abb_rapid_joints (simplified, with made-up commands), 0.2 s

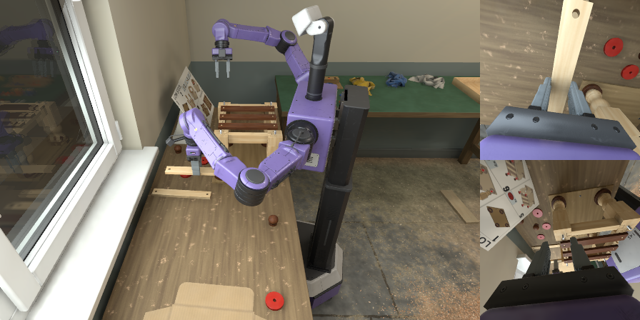R joints 138 41 62 81 110 114 73, 491 -166 342, -13 41 -90, -95 -31 0, 40. L joints 94 75 99 116 -38 -127 -79, 437 323 158, 1 0 -100, 24 -97 0, 35. Torso joints 687. Base. Camera 14 1183 897, 22 -77 -60, -96 -28 0
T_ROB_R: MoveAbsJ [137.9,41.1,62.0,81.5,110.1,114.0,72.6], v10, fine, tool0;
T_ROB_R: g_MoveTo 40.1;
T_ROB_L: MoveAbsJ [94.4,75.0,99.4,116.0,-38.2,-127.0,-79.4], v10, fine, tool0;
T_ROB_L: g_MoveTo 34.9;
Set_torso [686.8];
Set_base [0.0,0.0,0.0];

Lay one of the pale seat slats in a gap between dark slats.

T_ROB_R: MoveAbsJ [138.0,41.2,62.0,81.6,110.2,113.9,72.7], v10, fine, tool0;
T_ROB_L: MoveAbsJ [101.4,71.6,101.0,119.5,-24.1,-136.7,-64.3], v300, fine, tool0;
T_ROB_L: g_MoveTo 20.0;
